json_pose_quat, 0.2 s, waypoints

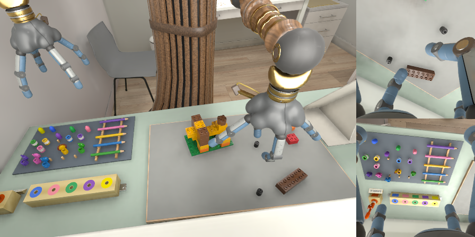R 585 -39 269, 0 0 -100, 0 100 0, 195, tips 0 -110 179, 109 0 179, 0 109 179, -109 0 179. L 412 619 130, -1 -1 -100, -82 -57 1, 54, tips 0 37 179, 144 0 159, 0 -37 178, -146 0 157. Base. Camera 807 641 595, -55 -45 -71, -56 82 -9
{"right": {"position": [0.585, -0.039, 0.269], "rotation": [0.001, 0.000, -1.000, 0.000], "gripper": 0.195, "thumb": [0.000, -0.110, 0.179], "index": [0.109, 0.000, 0.179], "middle": [0.000, 0.109, 0.179], "ring": [-0.109, 0.000, 0.179]}, "left": {"position": [0.412, 0.619, 0.130], "rotation": [0.006, 0.887, -0.462, 0.000], "gripper": 0.054, "thumb": [0.000, 0.037, 0.179], "index": [0.144, 0.000, 0.159], "middle": [0.000, -0.037, 0.178], "ring": [-0.146, 0.000, 0.157]}, "base": [0.000, 0.000, 0.000]}

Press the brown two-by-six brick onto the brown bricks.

{"left": {"position": [0.413, 0.650, 0.126], "rotation": [0.003, 0.920, -0.391, 0.002], "thumb": [0.000, 0.036, 0.179], "index": [0.146, 0.000, 0.157]}}
